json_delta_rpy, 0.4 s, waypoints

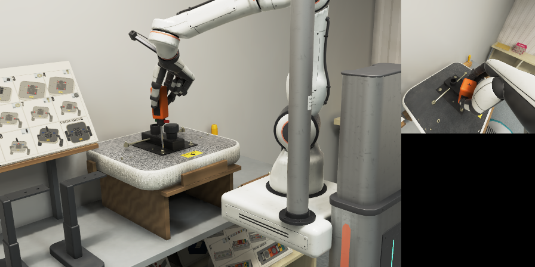R 538 108 436, 38 13 -92, 33 -94 1, 35, tips 21 37 177, 34 93 178, 8 94 177, -14 61 79, -31 60 72. Base. Camera -692 1026 748, 72 -64 -27, -67 -74 -3

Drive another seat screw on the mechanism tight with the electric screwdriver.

{"arm": {"position": {"x": -0.5, "y": -0.1, "z": -2.3}, "rotation": {"roll": 0.0, "pitch": 0.2, "yaw": 0.0}, "grip": 0.15, "thumb": {"thumb_x": 3.9, "thumb_y": 40.9, "thumb_z": -14.0}, "index": {"index_x": -2.8, "index_y": -21.2, "index_z": -6.8}, "middle": {"middle_x": -0.6, "middle_y": -18.3, "middle_z": -7.2}, "ring": {"ring_x": -0.2, "ring_y": 0.3, "ring_z": -0.2}, "little": {"little_x": 0.6, "little_y": 0.0, "little_z": -0.1}}, "base": {"forward": 0.1, "left": -0.1, "turn_left": 0.0}}
